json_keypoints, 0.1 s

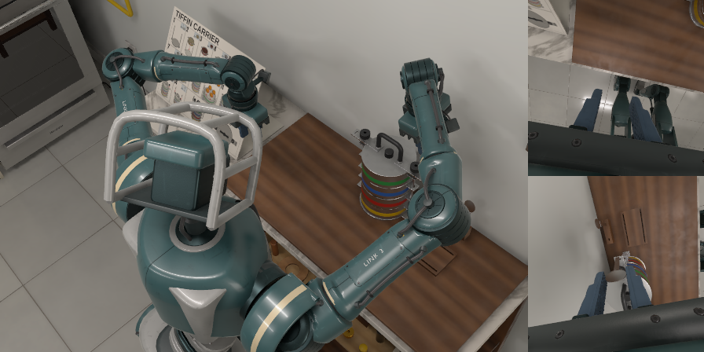R 555 -117 348, 14 -13 -98, -99 -1 -14, 28. L 337 237 284, 0 -1 -100, 0 -100 1, 40. Base. Camera -217 -587 1378, 36 51 -78, 74 -67 -10
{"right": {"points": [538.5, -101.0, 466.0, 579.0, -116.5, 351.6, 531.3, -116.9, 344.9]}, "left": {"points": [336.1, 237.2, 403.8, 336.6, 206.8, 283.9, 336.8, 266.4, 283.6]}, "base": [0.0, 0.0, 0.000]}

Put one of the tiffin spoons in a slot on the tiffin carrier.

{"right": {"points": [540.7, -93.8, 460.8, 566.8, -110.2, 344.4, 546.9, -109.8, 341.6]}}
